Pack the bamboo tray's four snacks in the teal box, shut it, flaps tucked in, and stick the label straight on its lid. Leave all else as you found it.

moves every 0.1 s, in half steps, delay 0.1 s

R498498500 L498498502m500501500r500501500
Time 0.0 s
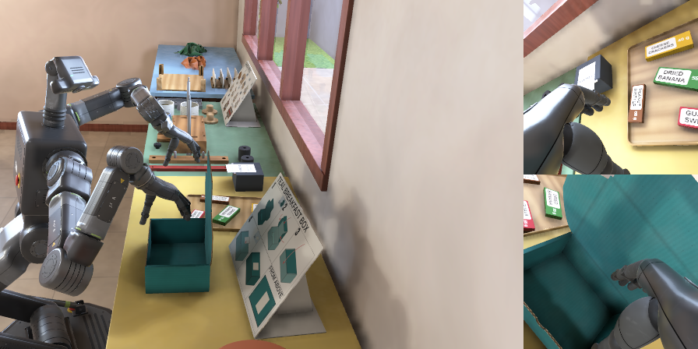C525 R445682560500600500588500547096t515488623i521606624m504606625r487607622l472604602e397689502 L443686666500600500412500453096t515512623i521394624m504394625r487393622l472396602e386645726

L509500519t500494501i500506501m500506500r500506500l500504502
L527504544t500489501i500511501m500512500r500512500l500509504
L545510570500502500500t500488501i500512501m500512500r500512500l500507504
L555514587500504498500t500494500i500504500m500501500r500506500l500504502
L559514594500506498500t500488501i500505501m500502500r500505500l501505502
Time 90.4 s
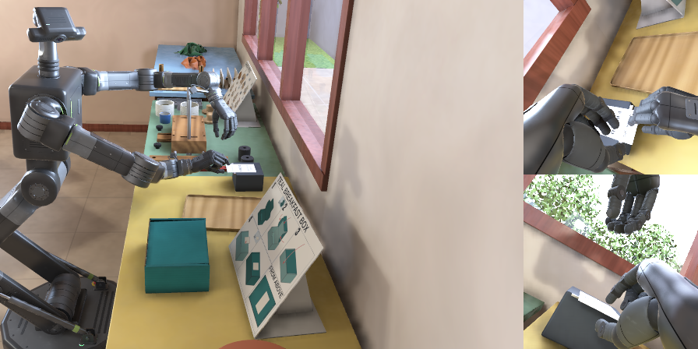C525 R480711713580552530552415508012t515527624i515566625m506543575r490540566l479539559e415677624 L473681723495600493422501562019t515470625i521436625m504437626r487436621l473433609e389645777

R514498500
hold
R498498498
hold
R498498498498500500500
hold
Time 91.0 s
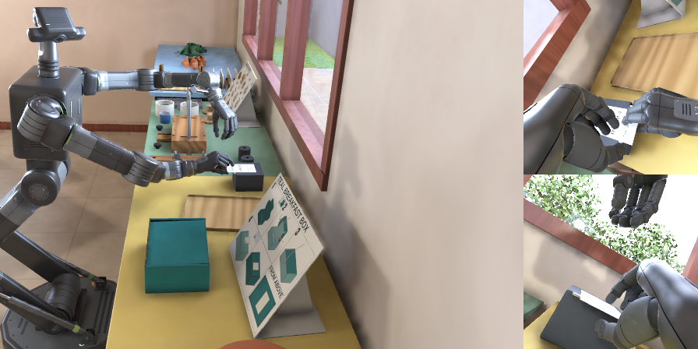C525 R482711713580552530552415508012t515527624i515566625m506543575r490540566l479539559e415677625 L473681723495600493422501562019t515470625i521436625m504437626r487436621l473433609e389645777

R498496498500500500500
Rt500506500i500495500
hold
Rt500505500i500494500
Rt500505500i501494500
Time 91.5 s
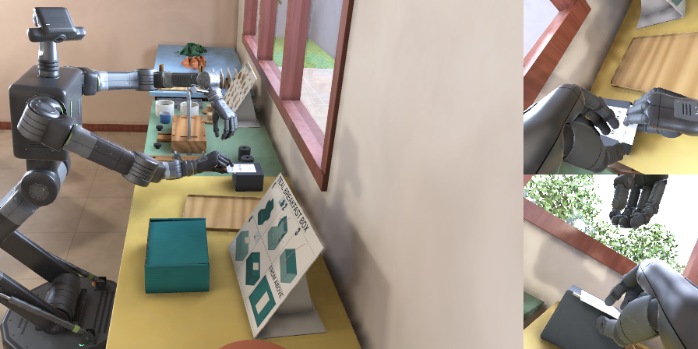C525 R482711713580552530552415508004t515533625i515561626m506543575r490540566l479539559e415677625 L473681723495600493422501562019t515470625i521436625m504437626r487436621l473433609e389645777

Rt500505500i501494500
Rt500505500i501494500
Rt500505500i501494500
Rt500505500i500496500
Rt500502499i500496499
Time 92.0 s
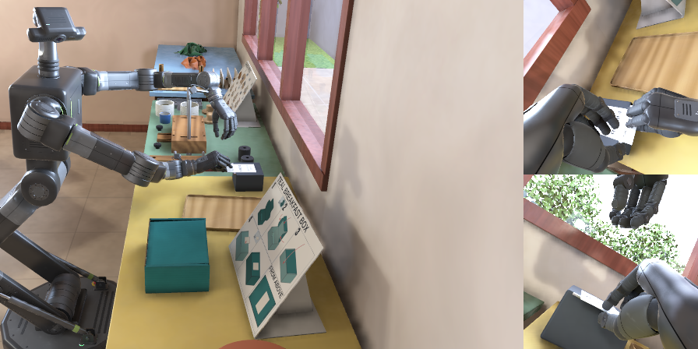C525 R482711713580552530552415508000t515538625i516555627m506543575r490540566l479539559e415677625 L472681723495600493422501562019t515470625i521436625m504437626r487436621l473433609e389645777

Rt501507497i501491497m500500499r500501499
Rt501511496i502487495m500500497r500500497l500500497
Rt501514495i502485494
Ri503485494m500500497r500500497
Rt501511496m500500497r500500497l501501498
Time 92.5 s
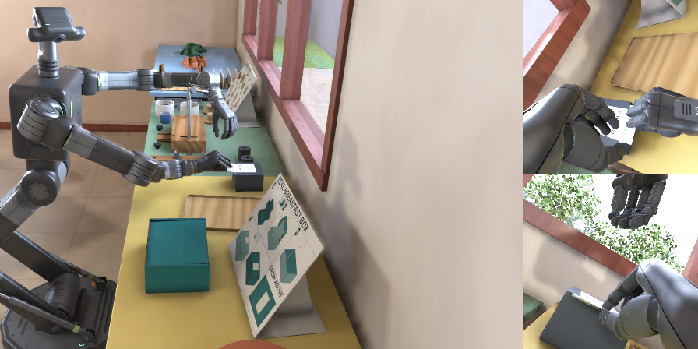C525 R482710713580552530552415508000t515541624i516554626m506543571r490540563l479539557e415677625 L473681723495600493422501562019t515470625i521436625m504437626r487436621l473433609e389645777

Rm500500497r500500497l501501498
Ri502486494m500500497r500500497l500501498
R498502498m500500497r500500497l500500498
hold
Rt500510497m500500497r500501498l500501498
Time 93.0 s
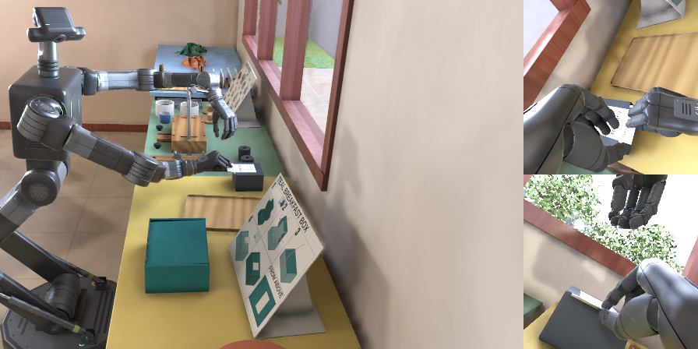C525 R482710713580552530552415508000t516541624i518554626m506543567r490540559l479540553e415677625 L473681723495600493422501562019t515470625i521436625m504437626r487436621l473433609e389645777

hold
R500498498
R500494500m500501498r499501499l500501499e504490501
R502488500
R506482499
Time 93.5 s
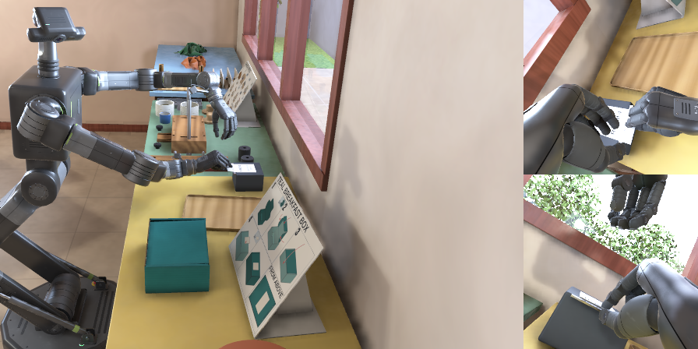C525 R482710713580552530552415508000t516542624i518553626m506544563r490541557l478542551e415675625 L473681723495600493422501562019t515470625i521436625m504437626r487436621l473433609e389645777

R508474501i501486494m500501499r500501499
R512466500
R514458500
R516452500
R516450500e514470498
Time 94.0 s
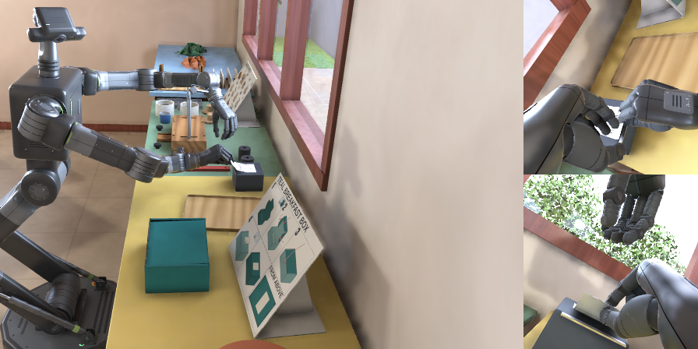C525 R486702714580552530552415508000t515542624i517552625m506545562r490542556l478542551e417672624 L473681723495600493422501562019t515470625i521436625m504437626r487436621l473433609e389645777

R516446502
R512438500
R506432499
R502442498
R500464498
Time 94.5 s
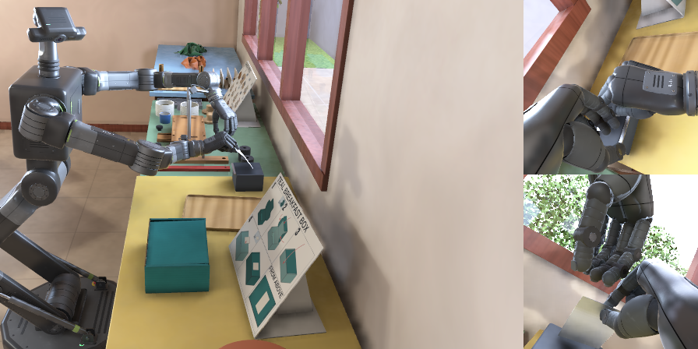C525 R489688714580552530552415508000t515542624i517552625m506545562r490542556l478542551e421664622 L473681723495600493422501562019t515470625i521436625m504437626r487436621l473433609e389645777

hold
hold
hold
R494474489502498500500e508482487 L499502496
R487454478504496497500e511476466 L499508494
